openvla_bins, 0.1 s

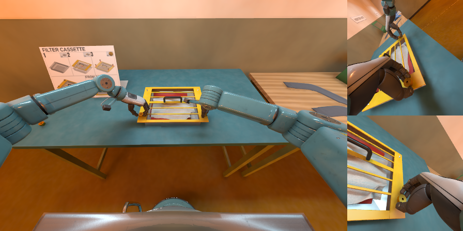R 164 -13 614, 0 64 77, 48 -67 56, 24, tips 16 26 125, 24 65 125, 6 64 125. L -173 -8 612, -1 64 77, -97 19 -17, 23, tips 14 -26 123, 25 -64 125, 6 -64 126. Base. Head 0 50. Camera 520, 0 -64 -77

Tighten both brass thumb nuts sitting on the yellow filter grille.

128 129 128 127 110 105 68 128 128 128 128 128 128 128 128 128 128 128 128 129 109 107 84 128 127 128 128 128 128 128 126 128 128 128 128 128 128
